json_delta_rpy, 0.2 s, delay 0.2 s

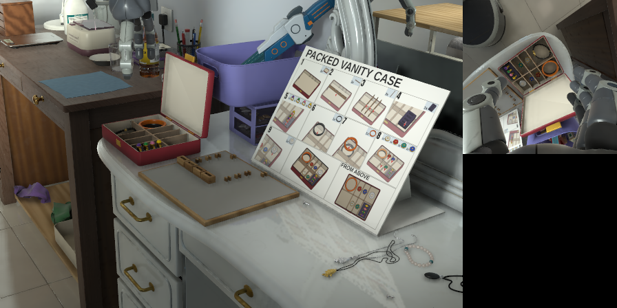R 538 452 214, 3 3 -100, 47 88 4, 127, tips 0 -78 177, 30 72 178, 0 72 179, -30 73 179. Camera 101 -1038 613, 39 83 -39, 91 -42 2

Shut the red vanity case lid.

{"arm": {"position": {"x": 36.9, "y": -8.4, "z": 5.6}, "rotation": {"roll": 1.8, "pitch": -2.0, "yaw": -17.1}, "grip": 0.65, "thumb": {"thumb_x": 0.0, "thumb_y": 5.7, "thumb_z": -0.1}, "index": {"index_x": 0.0, "index_y": -7.3, "index_z": -0.1}, "middle": {"middle_x": 0.0, "middle_y": -6.5, "middle_z": -0.1}, "ring": {"ring_x": 0.0, "ring_y": -6.4, "ring_z": -0.1}}}
